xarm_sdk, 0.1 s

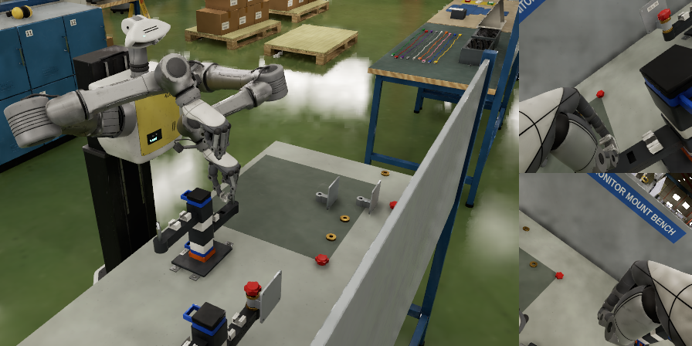R 565 -282 355, 0 0 -100, 100 1 0, 0, tips 20 53 126, 18 58 135, 7 48 70, -11 46 62. L 512 -173 158, 2 0 -100, -100 -6 -2, 9, tips 16 -33 134, 16 -69 135, 7 -49 68, -11 -47 60. Base. Camera 1228 -1190 940, -44 75 -50, 86 51 1
right.set_servo_cartesian([564.9, -281.7, 354.8, 179.9, -0.2, 90.4])
right.set_gripper_position(0)
right.move_thumb(19.6, 52.8, 126.5)
right.move_index(17.7, 58.2, 134.8)
right.move_middle(7.0, 48.1, 70.2)
right.move_ring(-10.7, 45.6, 62.2)
left.set_servo_cartesian([511.9, -173.0, 158.3, -178.8, -0.2, -86.7])
left.set_gripper_position(76)
left.move_thumb(15.8, -33.5, 133.9)
left.move_index(16.3, -69.2, 135.2)
left.move_middle(7.1, -48.6, 67.5)
left.move_ring(-10.8, -46.9, 60.2)
base.move(0.0, 0.0, 0.0)

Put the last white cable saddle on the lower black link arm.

right.set_servo_cartesian([565.1, -281.1, 354.8, 179.9, -0.2, 90.4])
right.move_thumb(24.6, 73.8, 111.5)
right.move_index(26.7, 21.2, 113.8)
right.move_middle(7.0, 48.1, 67.2)
right.move_ring(-10.7, 46.6, 59.2)
left.set_servo_cartesian([506.5, -183.2, 132.3, -178.9, -0.6, -87.1])
left.set_gripper_position(0)
left.move_thumb(17.8, -60.7, 123.9)
left.move_index(21.3, -41.5, 124.4)
left.move_middle(7.0, -47.9, 67.8)
base.move(0.1, -0.1, 0.0)
